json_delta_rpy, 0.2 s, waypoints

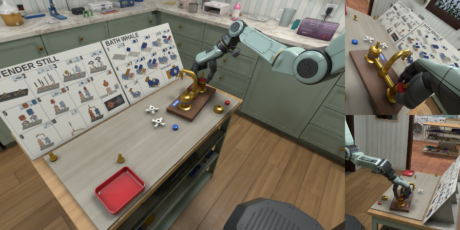R 694 -130 93, 0 -1 -100, 82 58 0, 27, tips 20 32 148, 31 78 150, 7 79 149, -13 50 68. Base. Camera 264 590 561, 49 -58 -65, -74 -67 4

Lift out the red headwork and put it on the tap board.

{"arm": {"position": {"x": 0.1, "y": -0.1, "z": 2.9}, "rotation": {"roll": 0.0, "pitch": 0.0, "yaw": 9.0}, "grip": 0.11, "thumb": {"thumb_x": 1.5, "thumb_y": 18.0, "thumb_z": -4.9}, "index": {"index_x": -2.1, "index_y": -9.3, "index_z": -2.8}, "middle": {"middle_x": -0.2, "middle_y": -7.5, "middle_z": -2.8}, "ring": {"ring_x": 0.0, "ring_y": 2.0, "ring_z": -1.0}}, "base": {"forward": 0.2, "left": 0.0, "turn_left": 0.0}}
